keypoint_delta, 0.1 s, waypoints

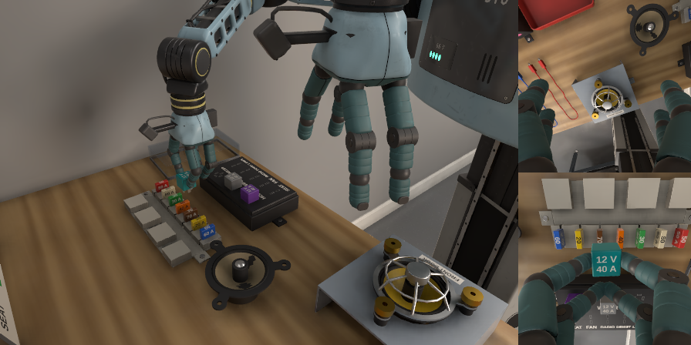R -123 375 603, -1 100 0, -62 -1 79, 20, tips 18 -17 129, 19 20 131, -19 4 130, -19 -4 130. L 86 172 316, 0 100 0, -24 0 97, 112, tips 19 66 131, 19 -66 131, -19 -66 131, -19 66 131. Base. Camera 1328, 0 52 85, 100 -1 0

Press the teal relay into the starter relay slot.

R532500584494499512511499491t500534479i500449457m500457455r500543454 L500500500499500500499500500 B500500500
